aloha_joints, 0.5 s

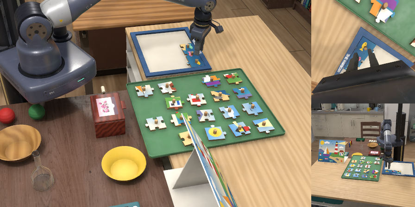R joints -70 73 40 0 67 -132, 279 602 75, 0 0 -100, 37 -93 0, 30. Torso joints 584. Base. Camera 1191 -486 1011, -55 51 -66, 66 75 3
[-1.219, 1.270, 0.691, 0.004, 1.176, -2.301, 0.28, 0.584, 0.000, 0.000, 0.000]

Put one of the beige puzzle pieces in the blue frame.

[-1.009, 1.298, 0.637, 0.008, 1.204, -2.495, 0.28, 0.584, 0.000, 0.000, 0.000]
